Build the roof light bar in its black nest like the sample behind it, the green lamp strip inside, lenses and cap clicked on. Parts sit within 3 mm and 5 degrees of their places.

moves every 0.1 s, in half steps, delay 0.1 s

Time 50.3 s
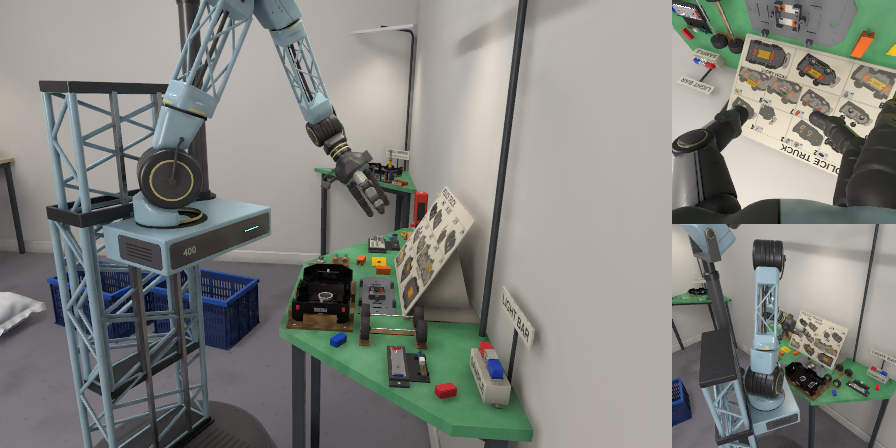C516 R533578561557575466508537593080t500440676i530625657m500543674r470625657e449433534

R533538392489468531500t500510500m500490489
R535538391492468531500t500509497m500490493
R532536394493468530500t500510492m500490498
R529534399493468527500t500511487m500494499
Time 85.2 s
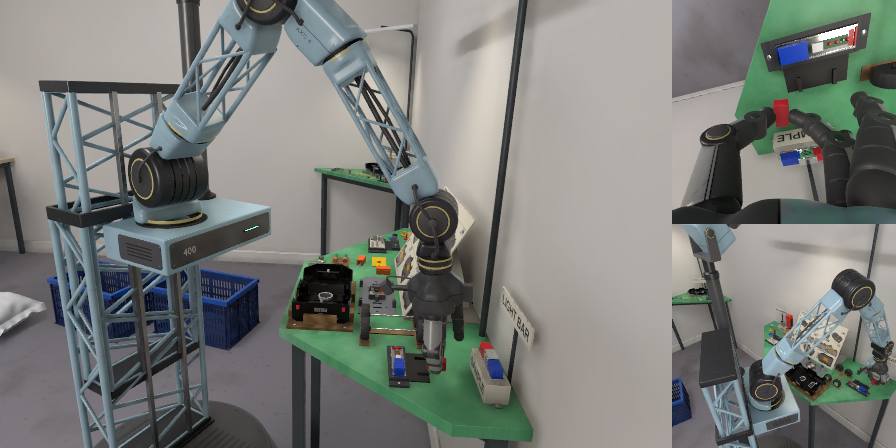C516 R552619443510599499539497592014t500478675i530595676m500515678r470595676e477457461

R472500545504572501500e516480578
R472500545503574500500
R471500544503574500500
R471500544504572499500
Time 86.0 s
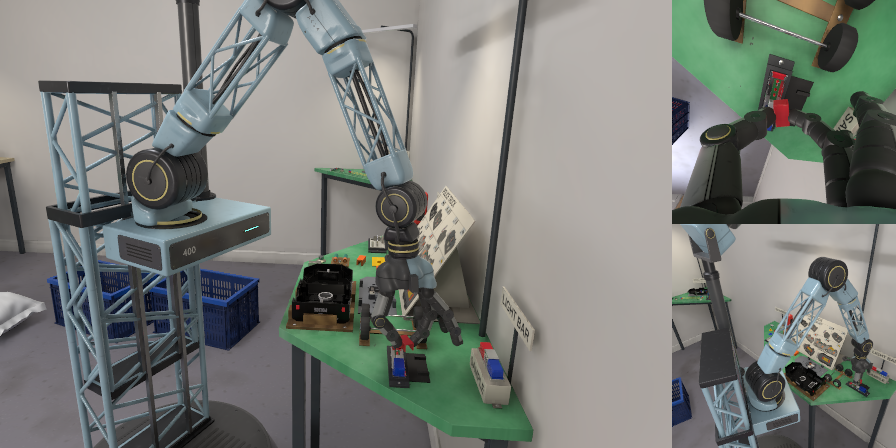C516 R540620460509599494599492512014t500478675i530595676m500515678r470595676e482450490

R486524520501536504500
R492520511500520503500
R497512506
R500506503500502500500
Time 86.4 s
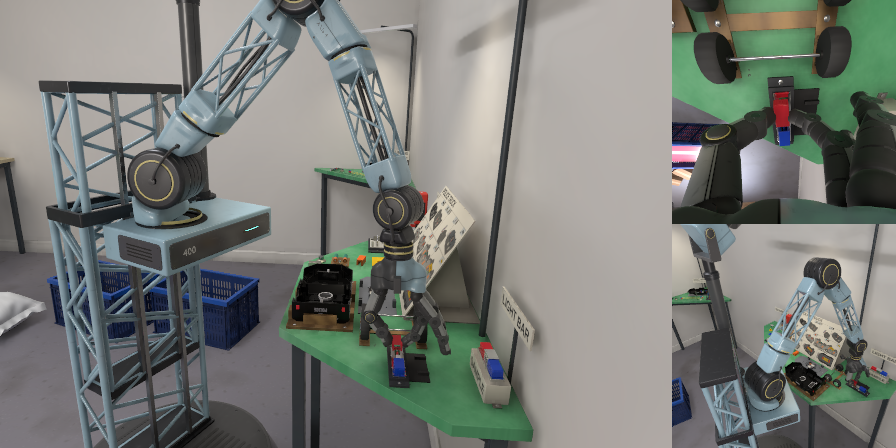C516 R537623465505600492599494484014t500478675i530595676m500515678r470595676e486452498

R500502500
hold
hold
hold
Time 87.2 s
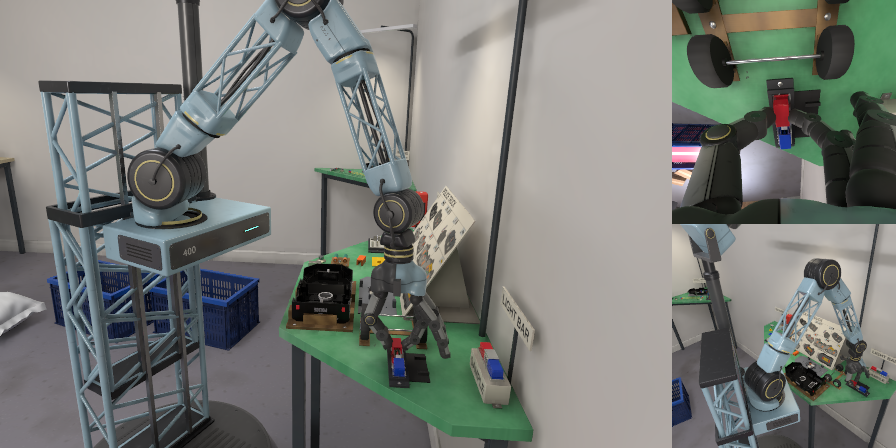C516 R537625465504600491598494483014t500478675i530595676m500515678r470595676e487453498

R500510500
hold
R499504501
Rt500514495m500479490
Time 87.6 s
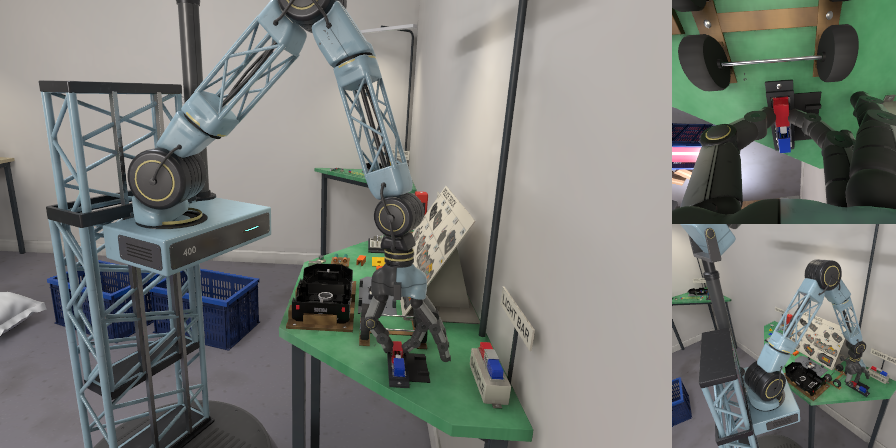C516 R537627465504599491598494483014t500478675i530595676m500515678r470595676e489455499

Rt500505498m500493497
Rt500499500m500500501
Rm500501500
Rt500499500
Rt500499500m500500499
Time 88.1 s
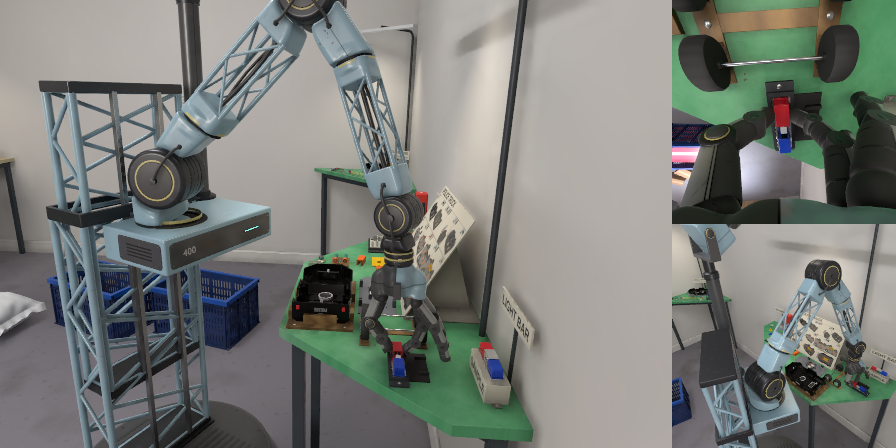C516 R537627465505599491598494483018t500476675i530595676m500517678r470595676e489455499

Rt500497500m500502499
Rt500496500
Rm500503500
Rt500499500i500510495m500504500r500510495
R500498500i500517491m500504500r500517491
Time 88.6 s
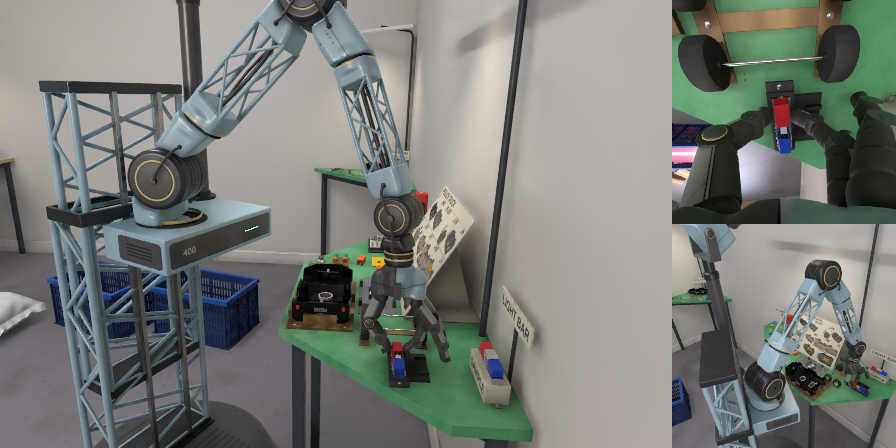C516 R537627465504599491598494483023t500473675i530595676m500519677r470595676e489455499

R500488500501494501500t500501500i500521487r500517490
R503478503503486506500t500502500i500519487r500516489
R510476504504474510500i500513489r500514489
R518482504507464513500i500509493r500511491
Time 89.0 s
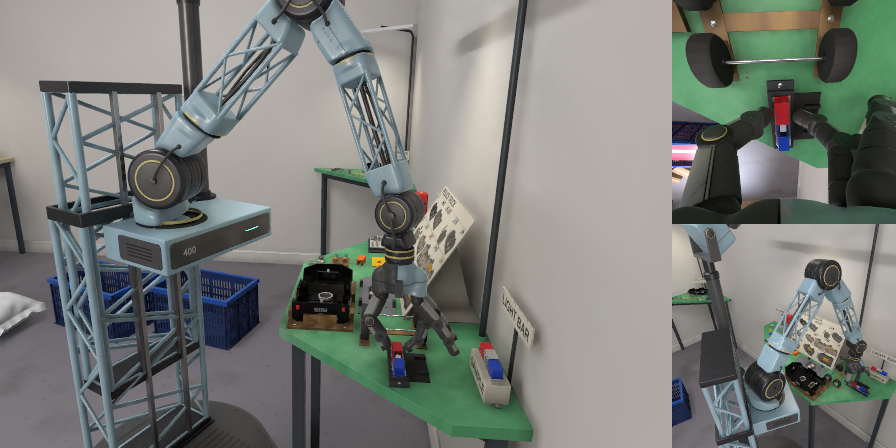C516 R537625465503600492599496488026t500473675i530615665m500523677r470612666e488454498

R525490503507460513500i500505496m500501501r500507494
R530496501507464513500r500504497
R523500503504474510500i500501499
R514502503503484506500e513512496
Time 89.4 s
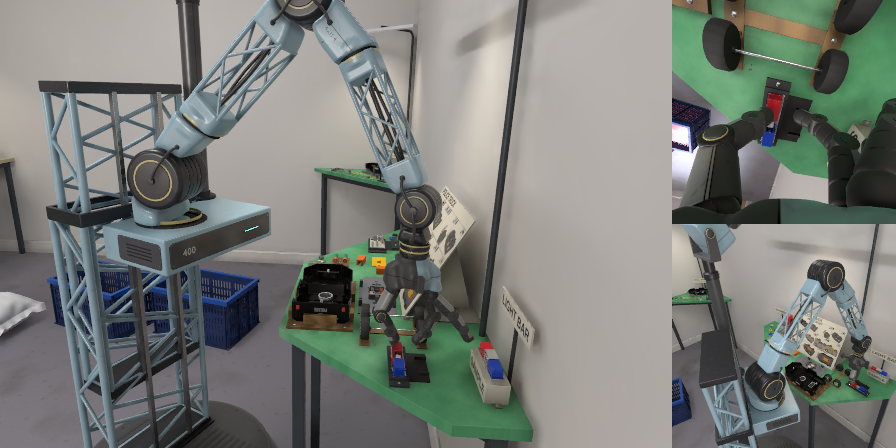C516 R542622466496600496599505514026t500474675i530625657m500524678r470623657e489455494

R506502500e507506499
R503504500i500502498e504504499
R500508500i500503497e504504499
R497508500e504506499
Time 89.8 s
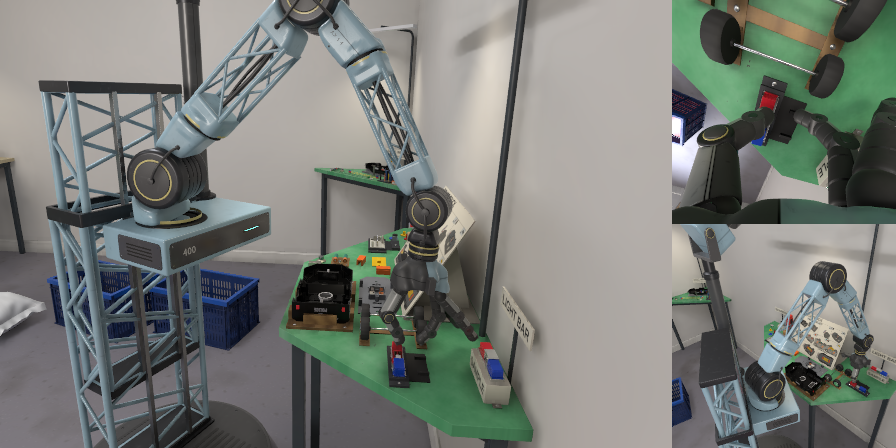C516 R544623466493600497597507521026t500474675i530622659m500524678r470625657e490457493

R499510499e507508499
R500516500e510510496
R500524500t500499501e514514494
R500534500501500499500e517520491
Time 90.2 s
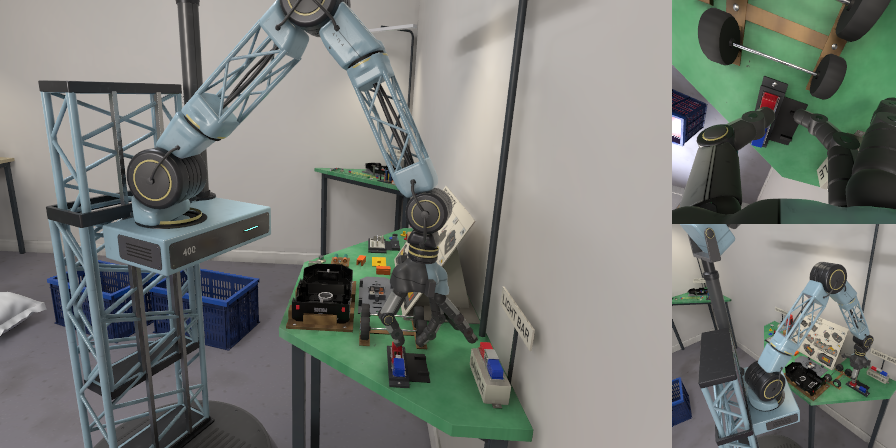C516 R544624466493600497597508521026t500475675i530622659m500524678r470625657e491457493

R500538500
R501542501t500498503
R501542501t500497504
hold
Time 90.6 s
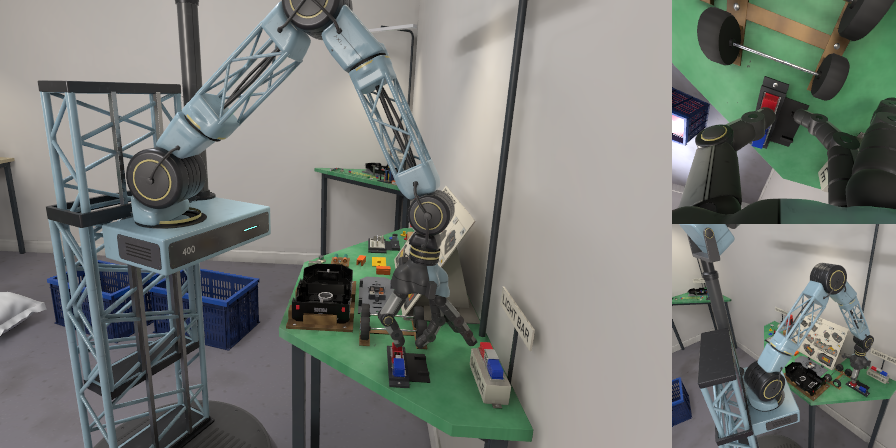C516 R544625466491600497597510521025t500476673i530622659m500524678r470625657e493459494

Rt500496505
hold
R500540500t500496506
R500532500
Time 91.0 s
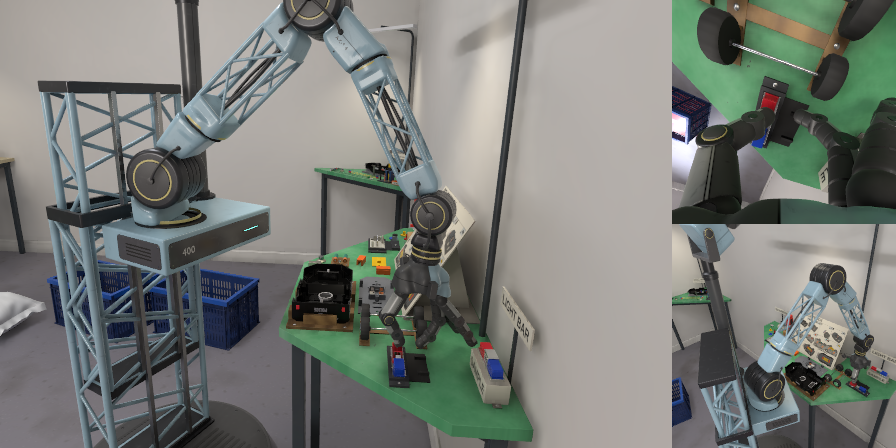C516 R544624466490599497597511521025t500475674i530622659m500524678r470625657e493459495

R499526501
R497520500t500496504
R497516500
R497514500t500495503
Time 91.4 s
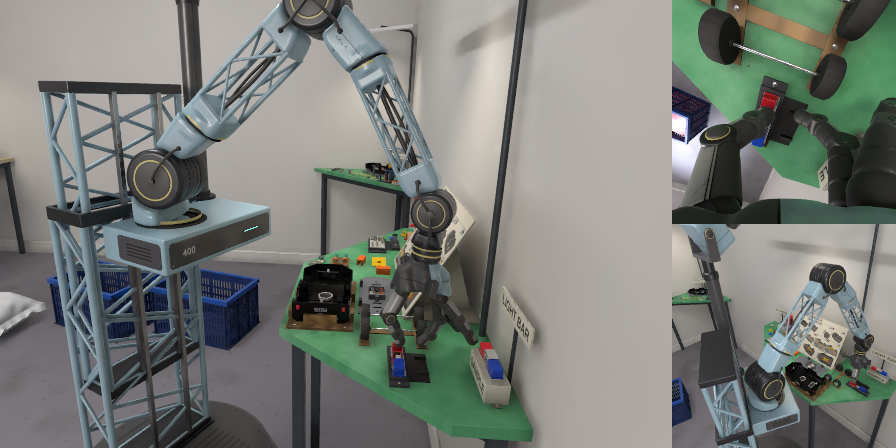C516 R544624466490599497597510521025t500475677i530622659m500524678r470625657e492459495

R499510501
R499508501
R497504500t500495501
R497500500
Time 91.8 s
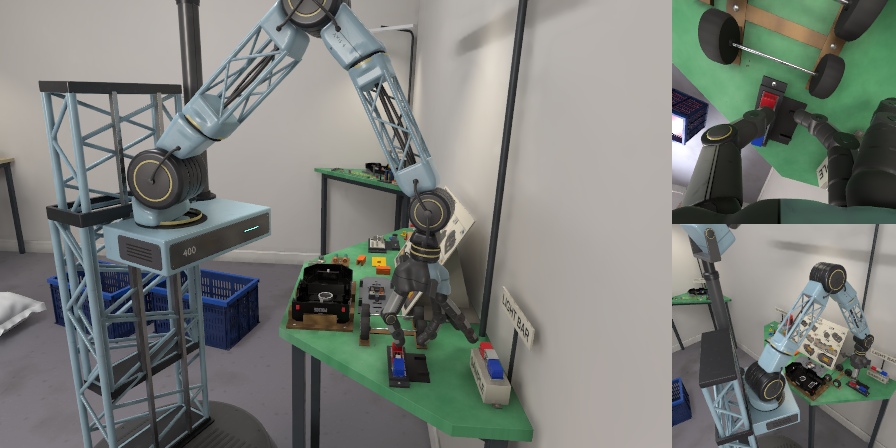C516 R544623466492600497597509521026t500475678i530622659m500524678r470625657e491458494

R497492500t500497500m500498500
R497474500t500495499m500501499
R500452500t500498498m500503500
R500422503t500500498
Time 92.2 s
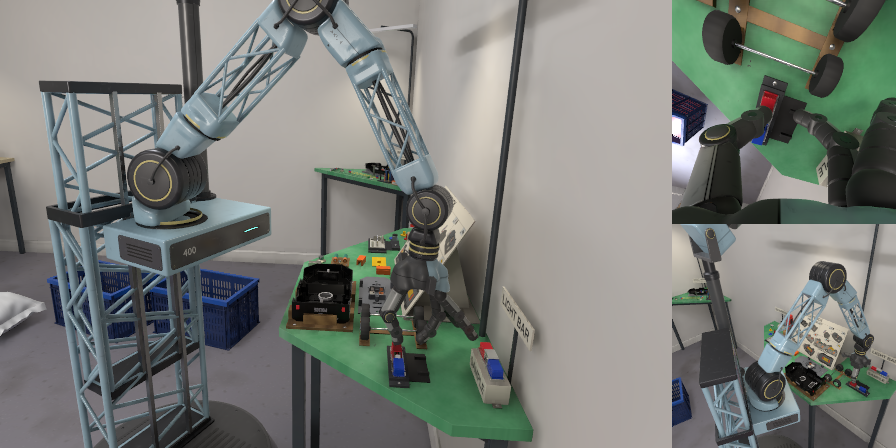C516 R544621466493600498597507521029t500471678i530622659m500523678r470625657e489456494

R499402510501496499500
R486400537503486494500m500501500
R472412565504476490500
R459428589504470484500
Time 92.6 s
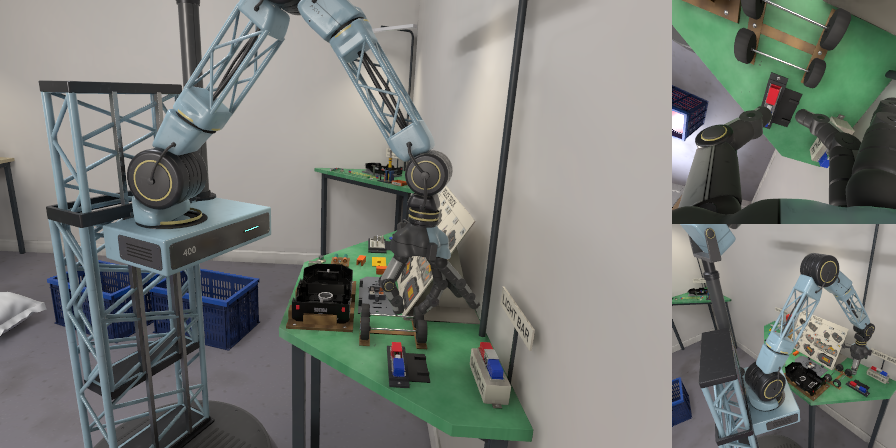C516 R543603470496600498597505525032t500471676i530622659m500526678r470625657e476445496

R454438601504466482500
R450446605504464482500
R452446605504464482500
R452446605503464480500
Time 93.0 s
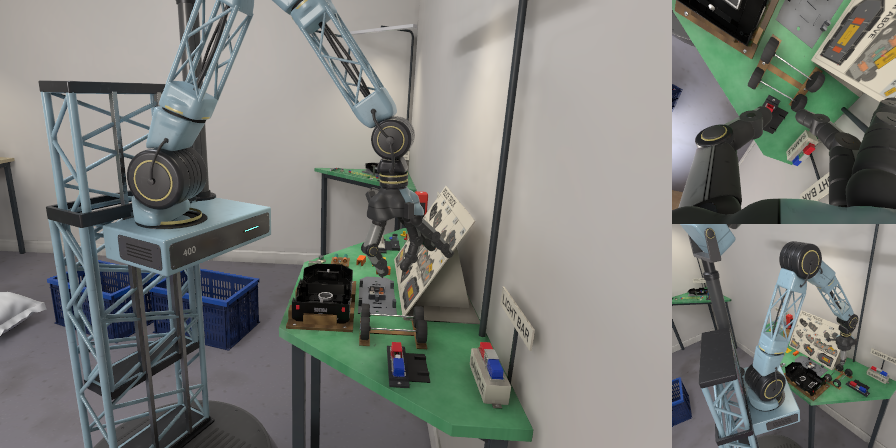C516 R534589489508600501588492547032t500471676i530622659m500526678r470625657e454432502

R451446603500464480500
R450448605500464480500
R454448606500464480500
R458450608498462482500
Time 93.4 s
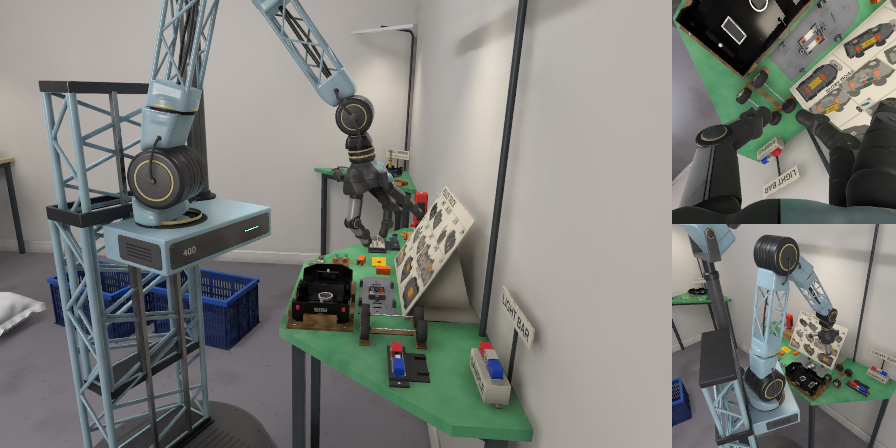C516 R525578511522597505571481568032t500471676i530622659m500526678r470625657e431425508

R464456611497462483500
R482474617496458487500
R501488622497456492500
R515500624497454494500
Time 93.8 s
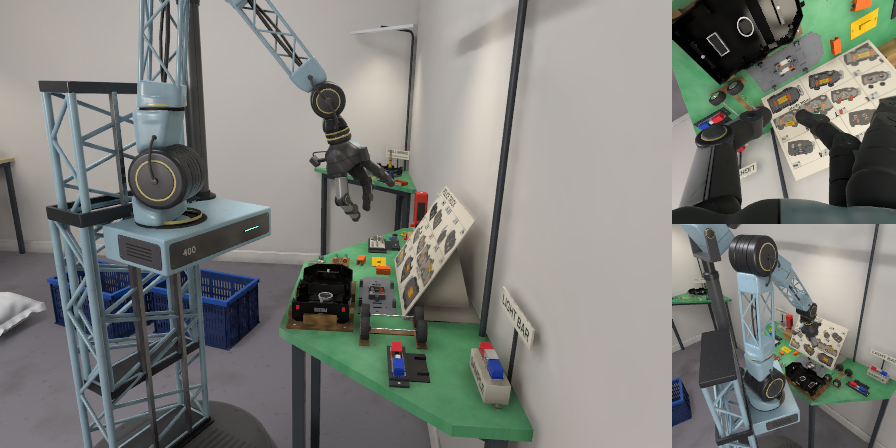C516 R518569534532594510547475585032t500471676i530622659m500526678r470625657e414423512

R518500624497454494500
R518500624499454493500
R519500626499454493500
R519502626497454492500
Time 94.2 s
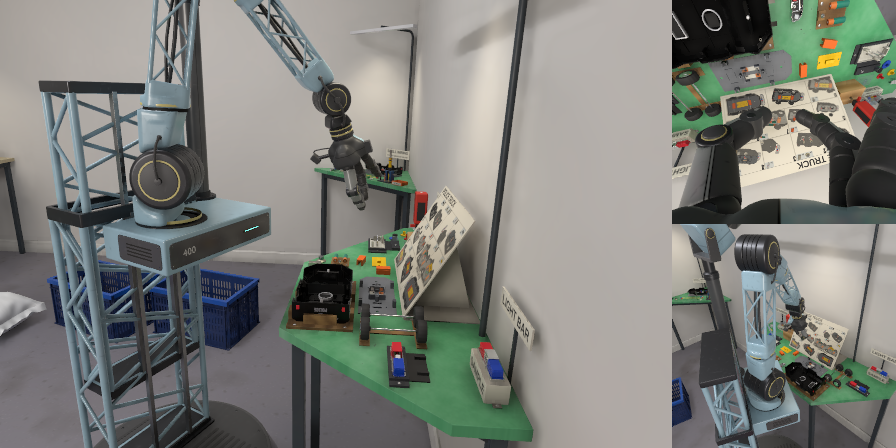C516 R521569560532593517516477596032t500471676i530622659m500526678r470625657e422424514

R518502624499454490500
R518502624497454489500
R518502624499454487500e557516534
R519506626497456489500
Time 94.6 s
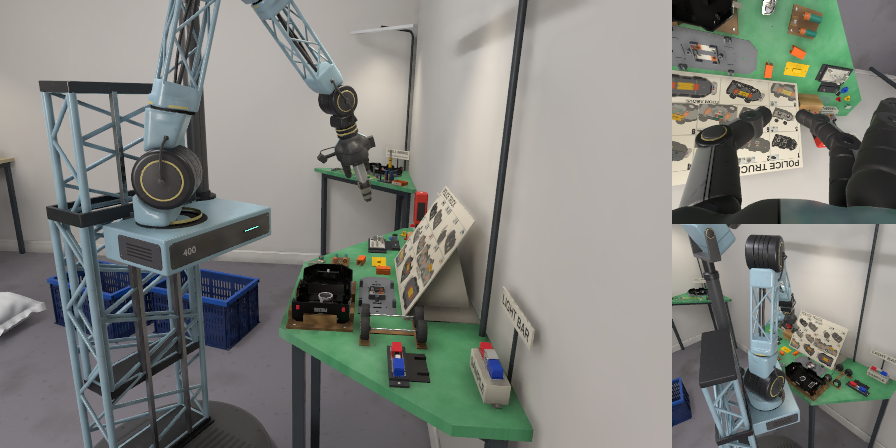C516 R524569585531592524482480596032t500471676i530622659m500526678r470625657e434426519

R522510623497460489500
R530522620496464493500
R535536619493468496500
R537544619493472499500
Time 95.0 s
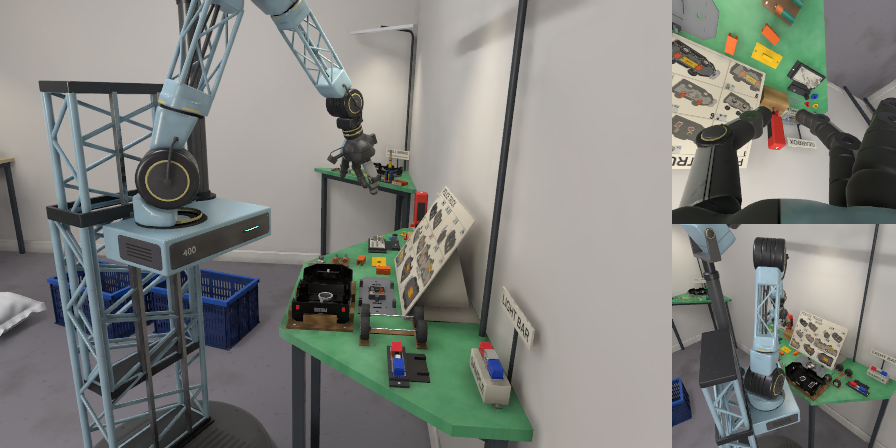C516 R528571611529591530454486588032t500471676i530622659m500526678r470625657e447431528

R536544617493474499500
R539542614494472497500
R539542614494472497500
R539544614494472497500e568570573
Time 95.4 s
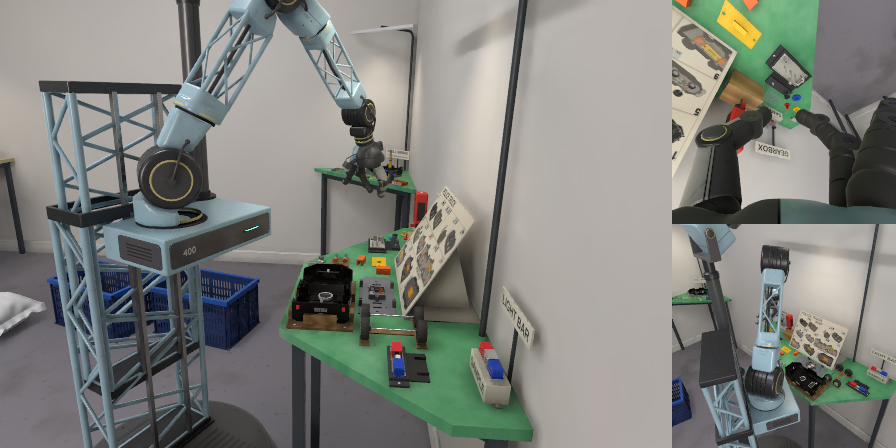C516 R536580635524593530437492577032t500471676i530622659m500526678r470625657e465443543

R536542614494472497500e564576575
R536542614494472497500
R539542614494472497500
R537544613496472499500
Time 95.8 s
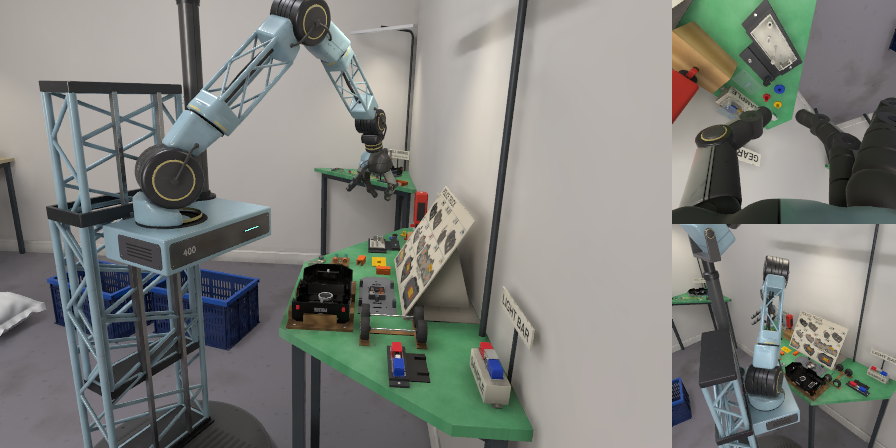C516 R543589659519594529422496563032t500471676i530622659m500526678r470625657e480458558

R537542610496474499500
R542544603497476497500e529600582
R547548597497476497500e508602595
R564560572500482497500e515606579
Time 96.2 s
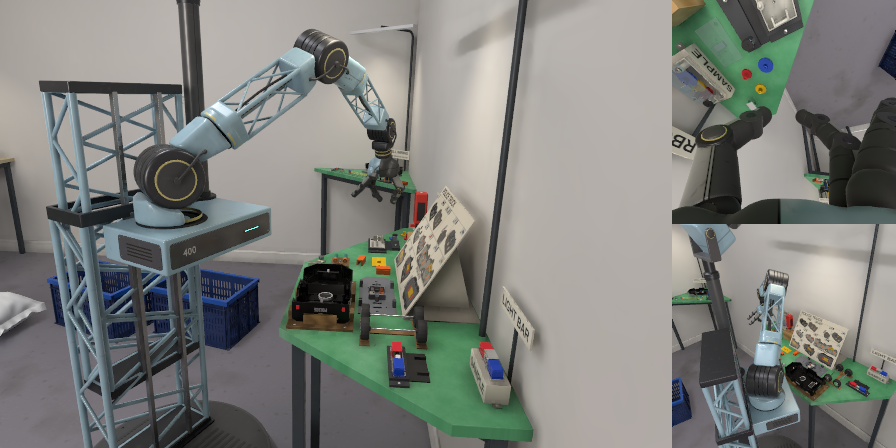C516 R551598682513595528412499547032t500471676i530622659m500526678r470625657e490480573

R588572539501492499500e530614552
R599576511e540614531
R595572504e538614521
R578560501
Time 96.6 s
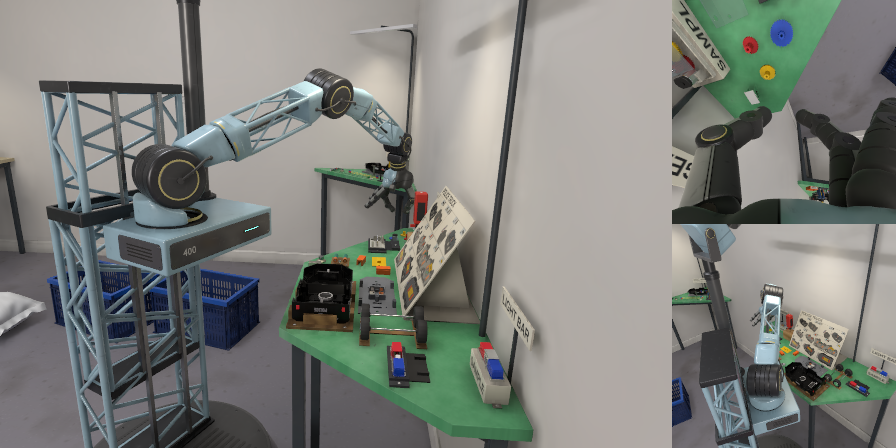C516 R566612692511596527408499539032t500471676i530622659m500526678r470625657e495504586

R561546498
R535526498
R518512498
R507502499
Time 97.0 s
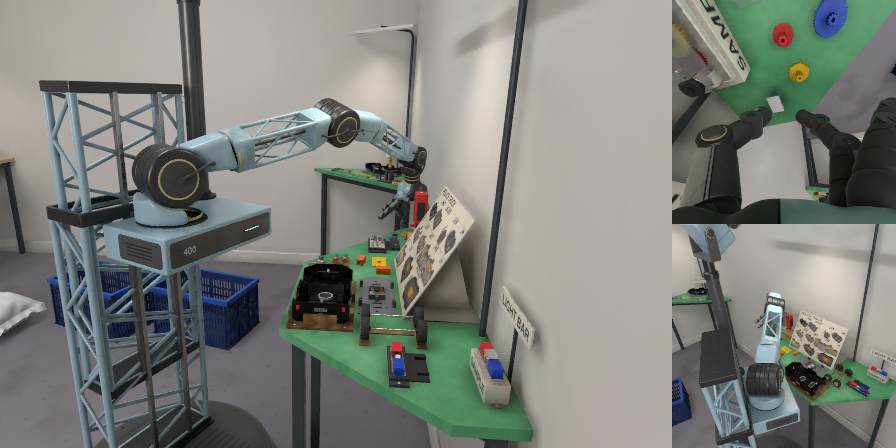C516 R579622693511595528408499539032t500471676i530622659m500526678r470625657e500522589

hold
hold
hold
hold
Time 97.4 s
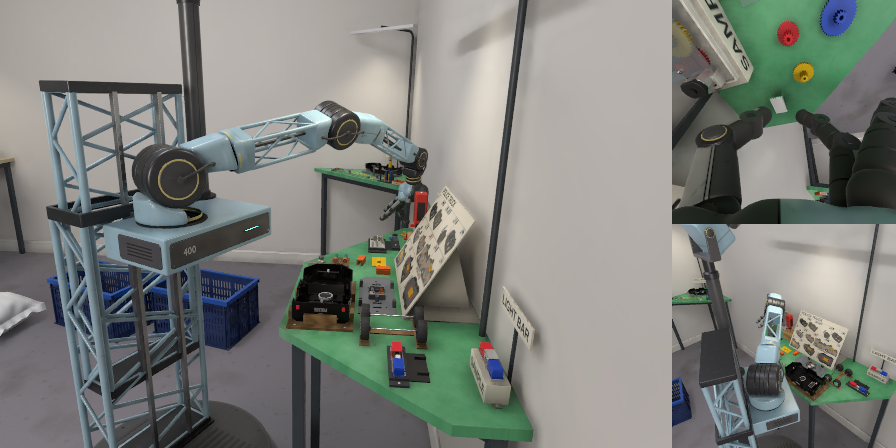C516 R580623693512595528408500539032t500471676i530622659m500526678r470625657e500522589

R508504500
R514510500
R513516501
R504518501
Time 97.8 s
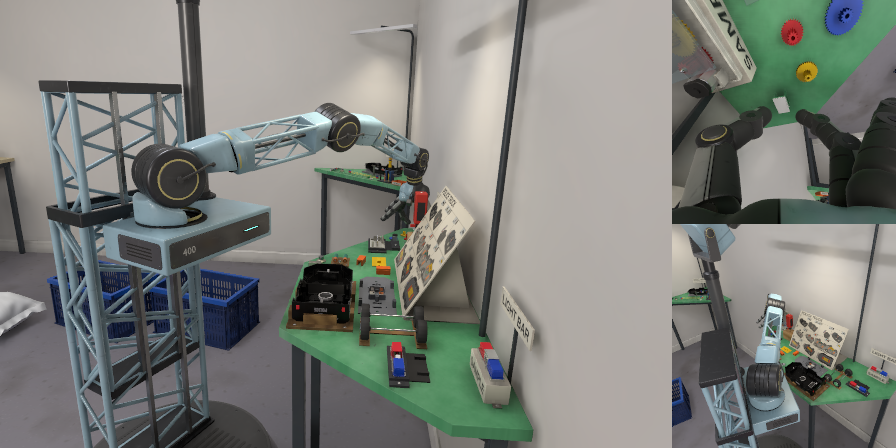C516 R581623693512595528408500540032t500471676i530622659m500526678r470625657e500525589

R501520501501500499500
R501524501
R501522501
R500516503
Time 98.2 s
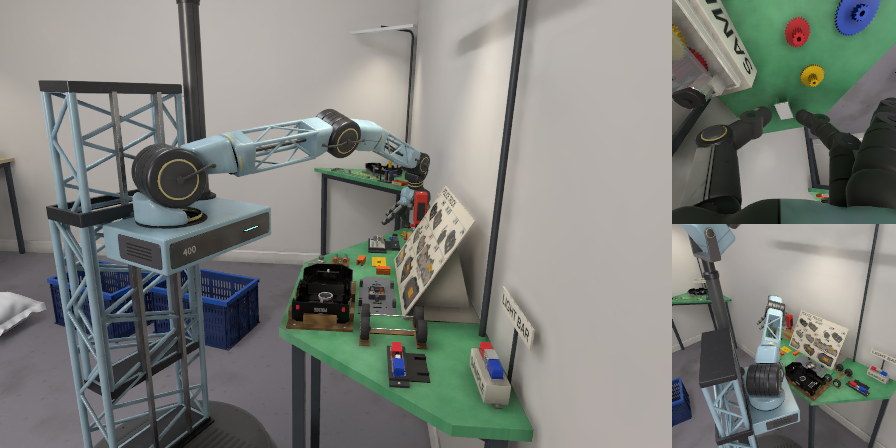C516 R582628693512595528408500540032t500471676i530622659m500526678r470625657e501529590

hold
R500502500t500503500i500503497m500498500
Rt500506500m500495500
hold
